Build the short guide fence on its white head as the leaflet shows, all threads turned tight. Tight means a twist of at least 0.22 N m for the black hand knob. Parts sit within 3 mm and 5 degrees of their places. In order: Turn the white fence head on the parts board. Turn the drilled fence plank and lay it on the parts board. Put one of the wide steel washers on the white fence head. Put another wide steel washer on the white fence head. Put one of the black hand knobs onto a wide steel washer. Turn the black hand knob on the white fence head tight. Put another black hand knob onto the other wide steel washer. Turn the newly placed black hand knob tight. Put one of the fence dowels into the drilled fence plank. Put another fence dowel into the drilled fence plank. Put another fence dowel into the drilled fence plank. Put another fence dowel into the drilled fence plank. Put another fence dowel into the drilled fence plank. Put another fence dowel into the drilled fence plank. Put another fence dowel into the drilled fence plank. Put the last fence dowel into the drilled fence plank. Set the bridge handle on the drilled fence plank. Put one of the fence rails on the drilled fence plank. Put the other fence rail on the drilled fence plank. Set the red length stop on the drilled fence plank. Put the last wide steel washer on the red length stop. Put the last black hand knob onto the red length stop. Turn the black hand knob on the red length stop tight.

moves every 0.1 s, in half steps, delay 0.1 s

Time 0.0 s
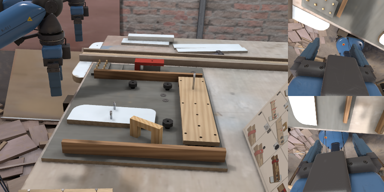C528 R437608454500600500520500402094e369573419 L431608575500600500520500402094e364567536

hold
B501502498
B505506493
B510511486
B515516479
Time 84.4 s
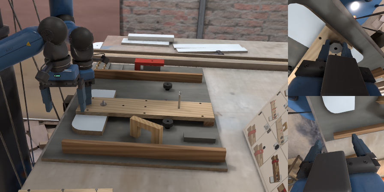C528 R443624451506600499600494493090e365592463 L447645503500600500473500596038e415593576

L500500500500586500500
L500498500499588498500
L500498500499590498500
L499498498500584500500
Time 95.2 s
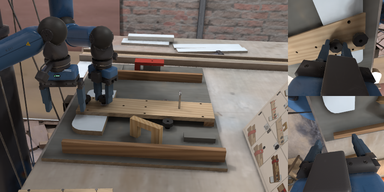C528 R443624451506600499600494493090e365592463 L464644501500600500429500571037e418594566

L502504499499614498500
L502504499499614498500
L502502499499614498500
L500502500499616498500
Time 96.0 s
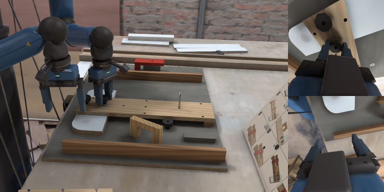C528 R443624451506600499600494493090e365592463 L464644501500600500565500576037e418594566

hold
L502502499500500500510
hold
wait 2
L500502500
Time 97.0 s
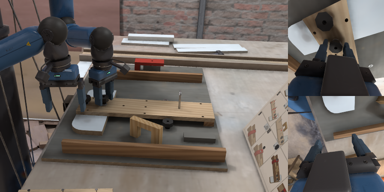C528 R443624451506600499600494493090e365592463 L464644501500600500544500590047e418594566

L500500500500386500500
L500498500500386500500
L500498500500386500500
L498500501500386500500
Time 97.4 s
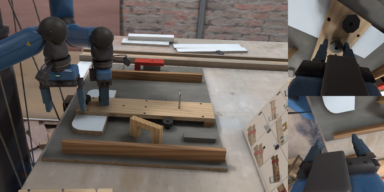C528 R443624451506600499600494493090e365592463 L464644501500600500459500591047e418594566

L498500501500386500500
L500500500500388500500
L500500500500386500500
L500500500500386500500
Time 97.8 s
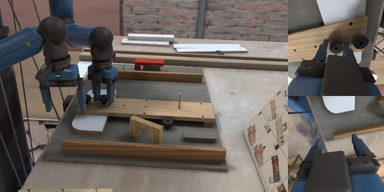C528 R443624451506600499600494493090e365592463 L464644501500600500404500526047e418594566

L500500500500386500500
L500500500500386500500
L498500501500386500500
L498500501500386500500
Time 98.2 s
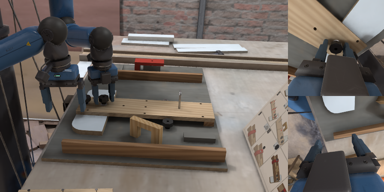C528 R443624451506600499600494493090e365592463 L464644501500600500425500434047e418594566

L500498500500386500500
L500498500498386501500
L500500500498386501500
L500500500500386500500
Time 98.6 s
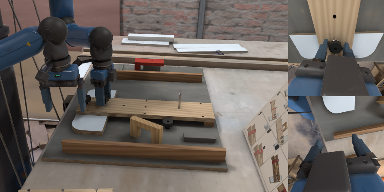C528 R443624451506600499600494493090e365592463 L464644501500600500492500400047e418594566

L500500500500386500500
L500500500500386500500
L500500500500386500500
L500500500498386501500
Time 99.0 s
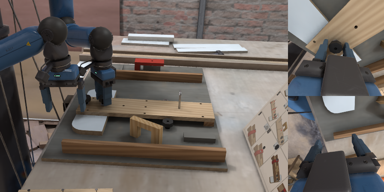C528 R443624451506600499600494493090e365592463 L464644501500600500572500430047e418594566

L498500501498386501500
L498498501500412500460
L500498500500460500460
L500500500500490500460
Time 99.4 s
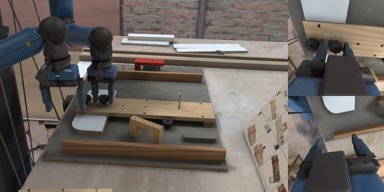C528 R443624451506600499600494493090e365592463 L464644501500600500599500485045e418594566

L500500500500500500460
L500500500500500500490
L500500500500500500490
L500500500500528500490
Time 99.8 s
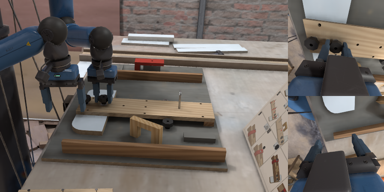C528 R443624451506600499600494493090e365592463 L464644501500600500599500485037e418594566

L500500500500574500500
L500500500500604500500
L500500500500612500500
L500500500500614500500
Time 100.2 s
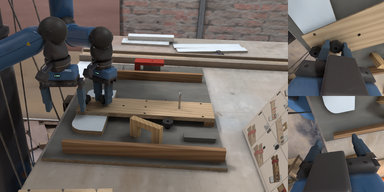C528 R443624451506600499600494493090e365592463 L464644501500600500566500425037e418594566

L500500500500614500500
L500500500500614500500
L500500500500614500500
L500500500500614500500
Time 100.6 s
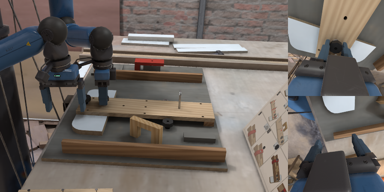C528 R443624451506600499600494493090e365592463 L464644501500600500485500401037e418594566

L500500500500614500500
L500500500499612498500
L500500500499614498500
L500500500500614500500
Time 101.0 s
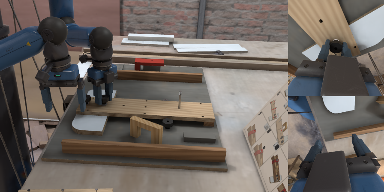C528 R443624451506600499600494493090e365592463 L464644501500600500414500449037e418594566

L500500500500614500500
L499500498500614500500
L499500498500614500500
L499500498500616500500
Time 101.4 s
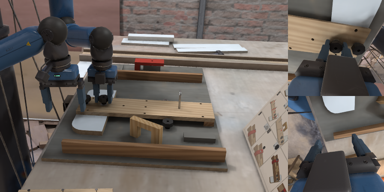C528 R443624451506600499600494493090e365592463 L464644501500600500406500533037e418594566

L499500498500614500500
L500500500500614500500
L500500500500614500500
L500500500500614500500
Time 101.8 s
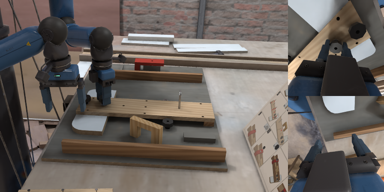C528 R443624451506600499600494493090e365592463 L464644501500600500465500594037e418594566

L500500500500614500500
L500500500500614500500
L500500500500614500500
L500500500500588500500
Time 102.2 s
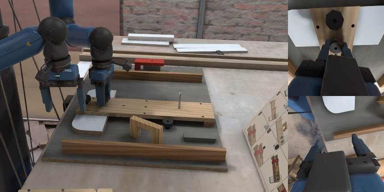C528 R443624451506600499600494493090e365592463 L464644501500600500550500587037e418594566

L500500500500542500500
hold
hold
L500500500500500500510
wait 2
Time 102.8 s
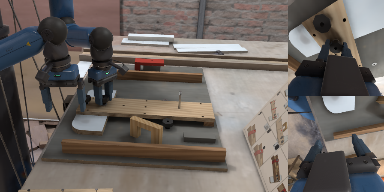C528 R443624451506600499600494493090e365592463 L464644501500600500565500576037e418594566

hold
hold
hold
L500500500500492500500
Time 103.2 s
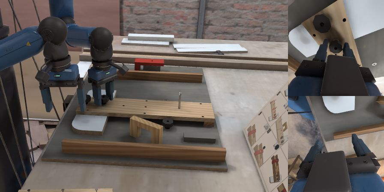C528 R443624451506600499600494493090e365592463 L464644501500600500565500576047e418594566

L500500500500450500500
L500500500500408500500
L500500500500390500500
L500498500500386500500
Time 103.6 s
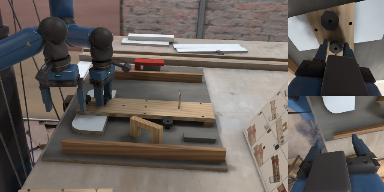C528 R443624451506600499600494493090e365592463 L464644501500600500523500597047e418594566

L498498501500386500500
L498500501500388500500
L500500500500386500500
L500500500500386500500
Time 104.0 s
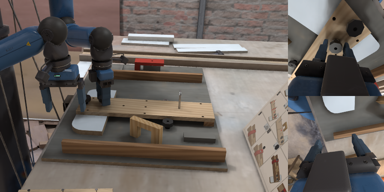C528 R443624451506600499600494493090e365592463 L464644501500600500432500573047e418594566

L500500500500386500500
L500500500500386500500
L500500500500386500500
L500500500500386500500
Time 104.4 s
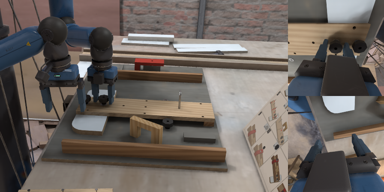C528 R443624451506600499600494493090e365592463 L464644501500600500400500505047e418594566

L500500500500386500500
L500498500500386500500
L500498500500386500500
L500500500500388500500
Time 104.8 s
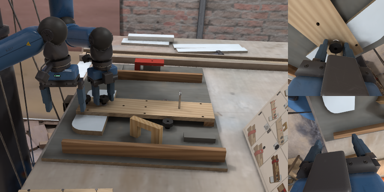C528 R443624451506600499600494493090e365592463 L464644501500600500433500426047e418594566

L500500500500388500500
L500500500500386500500
L500500500498386501500
L500500500498386501500
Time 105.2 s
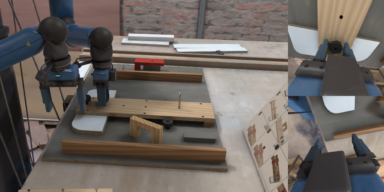C528 R443624451506600499600494493090e365592463 L464644501500600500513500401047e418594566

L498498501500386500500
L498498501500386500500
L500500500500386500500
L500500500500394500460
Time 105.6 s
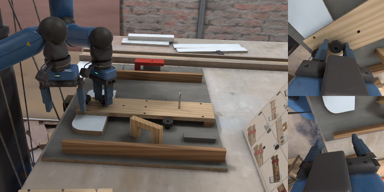C528 R443624451506600499600494493090e365592463 L464644501500600500585500447047e418594566

L500500500500436500460
L500500500500478500460
hold
L500500500500500500462
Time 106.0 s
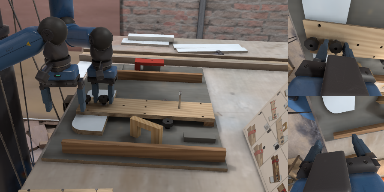C528 R443624451506600499600494493090e365592463 L464644501500600500599500485038e418594566

hold
L500500500500508500500
L500500500500550500500
L500500500500592500500
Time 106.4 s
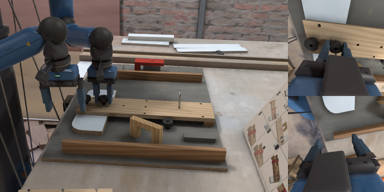C528 R443624451506600499600494493090e365592463 L464644501500600500597500477037e418594566

L500500500500610500500
L500500500500614500500
L500500500500614500500
L500500500500614500500
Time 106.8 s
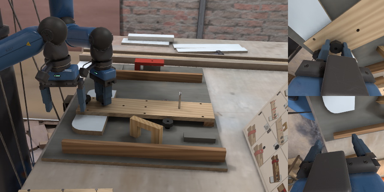C528 R443624451506600499600494493090e365592463 L464644501500600500548500412037e418594566

L500500500500614500500
L500500500500614500500
L500500500500614500500
L500500500500614500500
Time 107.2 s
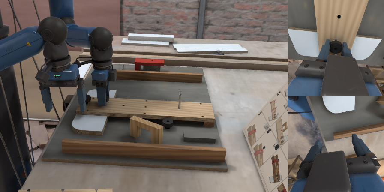C528 R443624451506600499600494493090e365592463 L464644501500600500463500407037e418594566

L500500500500614500500
L500500500500614500500
L500500500500614500500
L500500500500614500500
